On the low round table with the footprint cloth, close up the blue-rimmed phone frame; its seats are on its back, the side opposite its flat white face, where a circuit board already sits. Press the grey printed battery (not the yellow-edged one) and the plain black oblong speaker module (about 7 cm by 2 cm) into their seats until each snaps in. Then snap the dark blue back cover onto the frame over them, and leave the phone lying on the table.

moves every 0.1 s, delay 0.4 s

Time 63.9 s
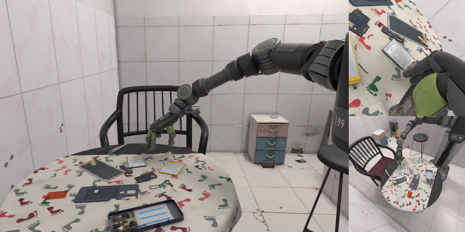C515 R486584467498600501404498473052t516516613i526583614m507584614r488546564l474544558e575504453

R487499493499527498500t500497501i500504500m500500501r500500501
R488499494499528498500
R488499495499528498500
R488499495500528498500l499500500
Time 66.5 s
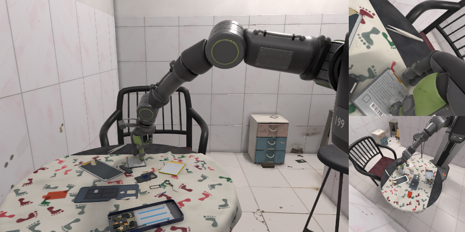C515 R467589458504600494460508591044t517520614i525580614m507580615r488546564l474543558e530496403

hold
R502506499t500498500i500502500m500503500
Rm500504500
R503506498t500496500i500503500m500506500
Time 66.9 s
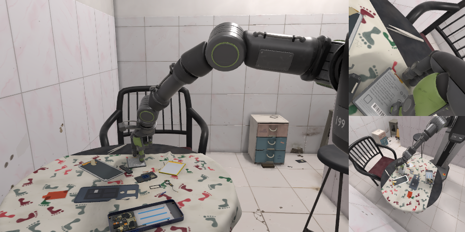C515 R467590458504600495460506591044t516520614i525580614m507579614r488546564l474543558e530497403

R503506497
R503505497501500500500t500494500i500503500m501507501
R503505497t500492500m501507501
R503506497t500490500i500503500m501508501
R503506497t500490500m500508500
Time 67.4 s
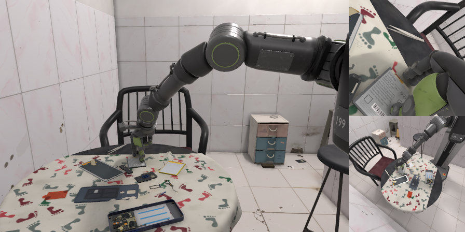C515 R467590458504600494460507591046t516520613i525582614m507581614r488546564l474543558e530497403

Rt500492500m500508500
R502505498
Rm500507500
Rt500499500
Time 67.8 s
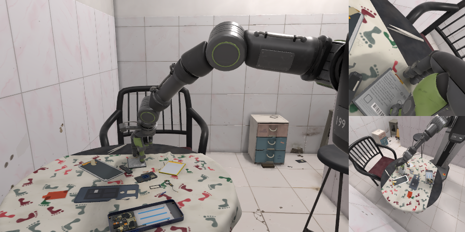C515 R467590457503600496460505591054t516515613i525585613m507584614r488546564l474543558e530497401

Rm501506501
Rt500501500
R502504500t500502500m501504501
R502497500t500503501
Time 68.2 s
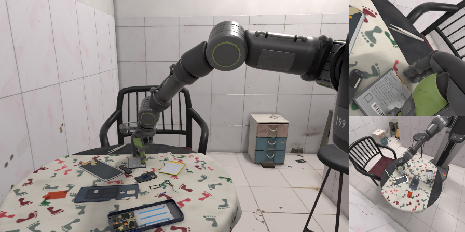C515 R467590457503600496459505591061t516510613i525586613m507588614r488546564l474543558e529497401

R501488500t500504500m500504501
R501480500
R501477499t500502500m499497500
R501484498m500495499
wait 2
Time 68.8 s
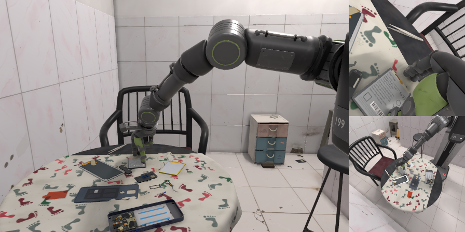C515 R468588457504600496460506591060t516513613i525586613m507591615r488546564l474543558e530493401

R501499500m500499500
hold
Ri500501500m500499500
Rt500496500i498504499m499488497
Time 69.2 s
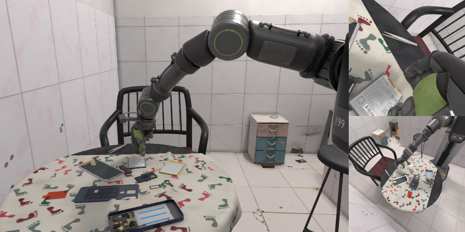C515 R468583457504600495460506591057t516514613i525586613m507587614r488546564l474543558e531490400

Rt500491501i495509498m498471484
Rt500486500i493512496m499466467
Rt500487499i495512496m500477465
Rt500492499i496508497m501490472
Rm501497488
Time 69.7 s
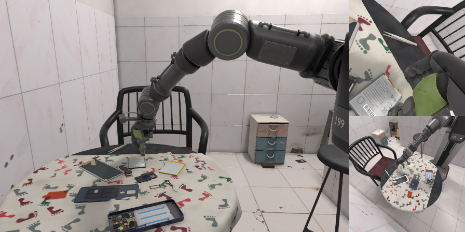C515 R468583457504600495460506591054t516511614i524588613m506574610r488546564l474543558e531490401

Rm500499495
Rm500500497
R500500498500495500500t500507500i499494501
R499501497500486501500t500511497i500490496
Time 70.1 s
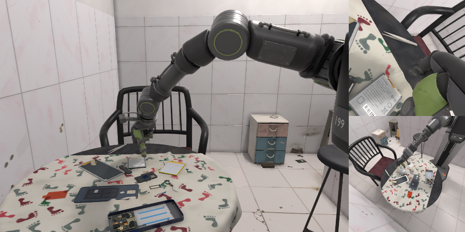C515 R468583457504600495460506591059t516498613i518598610m506550573r488546564l474543558e531490401

R499501496501479501500t500513493i500490494
R499501495501475502500t500508494i500496494
R499501495500475502500t501504495i500500497r500500499
R499502496500475501500t500509499i500494501m500500499r500500498l501500499
R499502496500475501500t500501498i500500499m500500501r500500499l501500500
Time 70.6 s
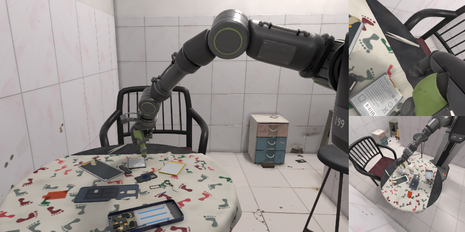C515 R467583457504600496450506586048t516506612i517589610m506550571r488546564l474543558e532488403

R499502495500475501500t500505500i500495500m500500499l500500499
R499501495500475502500t501510498i501490498m500500497r500500498l500500498
R499502495500475501500t500497499i500502499m500500501r500500501l500501500
R499502496500475502500t500500499i500500499m500500501r500500501
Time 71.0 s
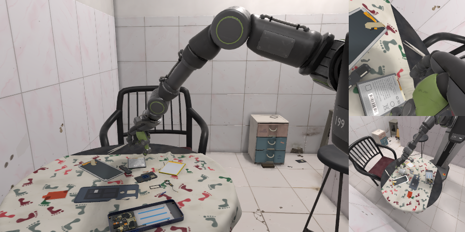C515 R467585455504600498424504564036t517515607i517585606m506550570r488546563l474543558e536485414

R499502496500475501500t500492499i499508499
R500502496500475501500l500500501
R499501496500475501500
R499501496500475502500
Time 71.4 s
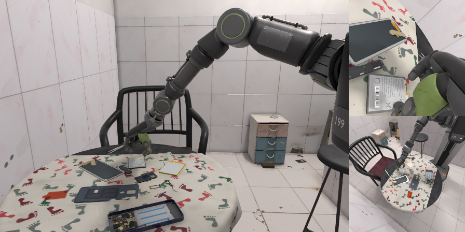C515 R466586453503600499406503535031t517519605i518581605m506550570r488546563l474544557e545487430

R499501497500475502500
R500501497500480501500
hold
hold
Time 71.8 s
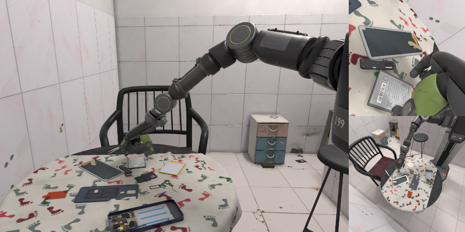C515 R465587452502600500400502502039t517513605i517587604m506550570r488546564l474544558e554499443

hold
hold
R500503499t500501499i500499499
R500507500t500505500i500496500
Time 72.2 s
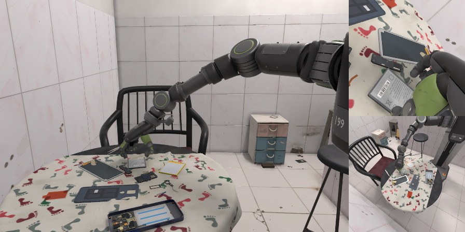C515 R465587451501600500402501481040t517513605i517587604m506550570r488546564l474544558e556505445

R500509500t500501498i500499498
R501508500t500505499i500496500m500500499r500500499l500500499
R501506499t501509498i501492499m500500497r500500497l500500498
R501506499500500501500t500499499i500501499m500500501r500500501l500499500
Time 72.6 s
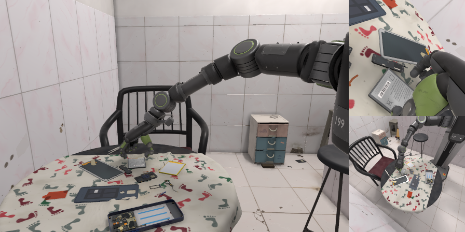C515 R465589451501600500402501481038t517514604i518586603m506550570r488546564l474544558e555506445

Rm500500501r500500501l500500501
Rt500494500
Rt500495500
Rt500496500i500501500
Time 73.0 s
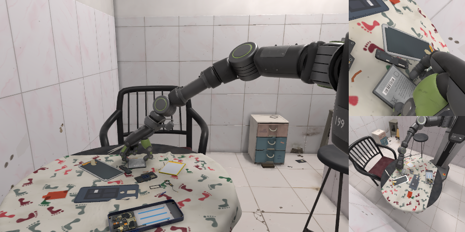C515 R465592451500600500402500481029t518520603i518580602m506550569r488546562l474544557e555508444

hold
Rt500497501
R502499500t500497501
R502500501
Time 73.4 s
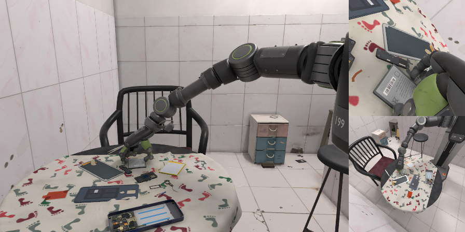C515 R465592451500600500402500481036t518515602i518585602m506550570r488546564l474544558e555508444

Rt500499500
R501501500t500501500
Rt500502500
hold
hold
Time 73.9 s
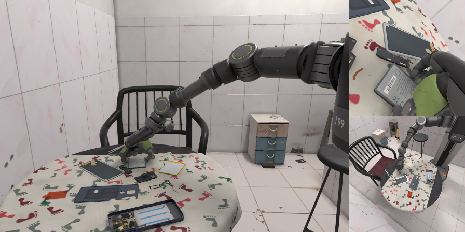C515 R466593452500600500402500481039t517512603i518585602m506550570r488546564l474544558e555508444

Rt501506495i501496496
Rt501505495
Rt501505496i501496497
Rt500501500i500498500
